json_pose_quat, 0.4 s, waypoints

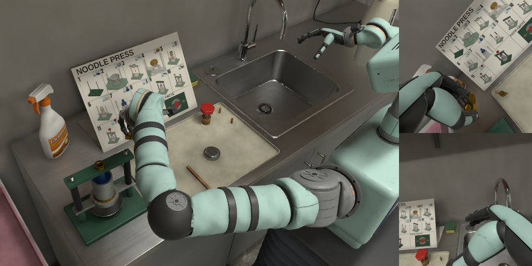R 397 -273 344, 34 73 -60, 92 -40 3, 81, tips 13 -10 103, 18 89 104, 3 90 105. L 533 344 234, 0 0 -100, -100 6 0, 13, tips 13 -27 104, 18 -51 105, 3 -54 105. Base. Camera -88 760 996, 47 -53 -71, -69 -72 8
{"right": {"position": [0.397, -0.273, 0.344], "rotation": [0.235, -0.745, -0.495, -0.381], "gripper": 0.081, "thumb": [0.013, -0.010, 0.103], "index": [0.018, 0.089, 0.104], "middle": [0.003, 0.090, 0.105]}, "left": {"position": [0.533, 0.344, 0.234], "rotation": [0.001, -0.687, 0.727, 0.001], "gripper": 0.013, "thumb": [0.013, -0.027, 0.104], "index": [0.018, -0.051, 0.105], "middle": [0.003, -0.054, 0.105]}, "base": [0.000, 0.000, 0.000]}

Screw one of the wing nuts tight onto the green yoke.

{"right": {"position": [0.396, -0.273, 0.344]}, "left": {"position": [0.516, 0.368, 0.261], "rotation": [-0.003, -0.576, 0.818, 0.001], "gripper": 0.000, "thumb": [0.013, -0.035, 0.101], "index": [0.017, -0.046, 0.103], "middle": [0.004, -0.050, 0.104]}}
